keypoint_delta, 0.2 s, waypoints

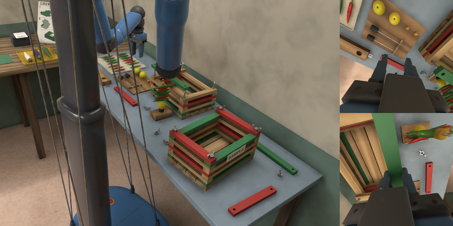R 40 658 1359, 0 100 1, -82 0 -57, 29. L -140 641 1564, 0 100 0, 84 0 -55, 42. Base. Camera 843, 4 55 84, 100 -7 0

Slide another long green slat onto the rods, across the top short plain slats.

R503522501474500482522500514 L500501499501500502501499503 B500500500
